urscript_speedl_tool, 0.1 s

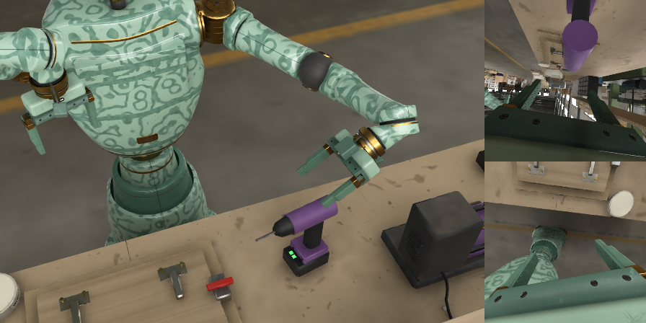R -375 790 824, 0 100 0, -78 0 -63, 110. L 134 863 740, -79 49 -38, 39 -8 -92, 90. Camera 1966, -1 73 68, 100 2 0

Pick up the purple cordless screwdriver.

speedl(in_tool([0.000, 0.000, 0.000, 0.00, 0.00, 0.00]), a=5) # right
rq_move(0) # right
speedl(in_tool([0.020, 0.023, -0.005, -0.15, -0.14, -0.29]), a=5) # left
rq_move(49) # left
